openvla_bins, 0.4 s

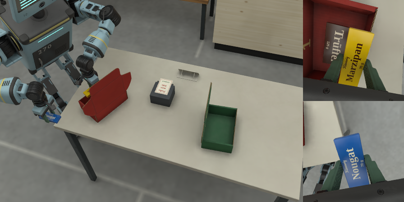R -531 81 1609, 8 61 79, -35 76 -56, 44. L -336 -74 1784, 7 60 79, -70 -54 47, 42. Base. Camera 1445, -7 -62 -78

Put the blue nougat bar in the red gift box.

128 128 128 128 128 128 98 156 147 126 128 127 127 90 128 128 128
